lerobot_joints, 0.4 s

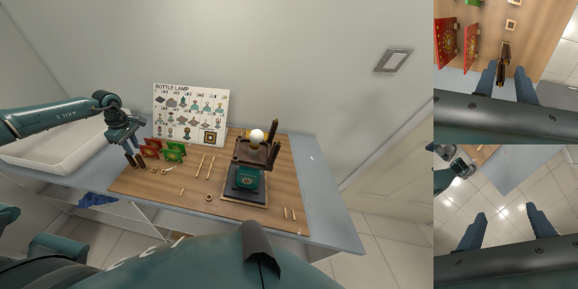R joints 107 73 -79 108 -75 114 -23, 379 -361 364, 0 1 -100, 88 -47 0, 63. L joints 88 72 -97 90 -90 81 -72, 453 440 149, 0 -1 -100, -100 1 0, 29. Torso joints 414. Base. Head 12 43. Camera 110 17 567, 72 15 -68, 21 -98 0
{"right_j1.pos": 106.8, "right_j2.pos": 72.7, "right_j3.pos": -78.7, "right_j4.pos": 108.3, "right_j5.pos": -75.4, "right_j6.pos": 113.7, "right_j7.pos": -22.8, "right_grip.pos": 57, "left_j1.pos": 88.0, "left_j2.pos": 71.7, "left_j3.pos": -96.7, "left_j4.pos": 90.2, "left_j5.pos": -90.3, "left_j6.pos": 81.3, "left_j7.pos": -71.8, "left_grip.pos": 27, "t1.pos": 413.9, "forward.pos": 0.0, "left.pos": 0.0, "turn_left.pos": 0.0, "pan.pos": 12.0, "tilt.pos": 42.9}

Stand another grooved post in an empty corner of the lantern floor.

{"right_j1.pos": 106.8, "right_j2.pos": 72.7, "right_j3.pos": -78.7, "right_j4.pos": 108.3, "right_j5.pos": -75.4, "right_j6.pos": 113.7, "right_j7.pos": -22.8, "right_grip.pos": 57, "left_j1.pos": 83.3, "left_j2.pos": 70.4, "left_j3.pos": -98.0, "left_j4.pos": 88.5, "left_j5.pos": -91.5, "left_j6.pos": 75.7, "left_j7.pos": -71.5, "left_grip.pos": 27, "t1.pos": 413.9, "forward.pos": 0.1, "left.pos": 0.0, "turn_left.pos": 0.0, "pan.pos": 11.9, "tilt.pos": 42.9}
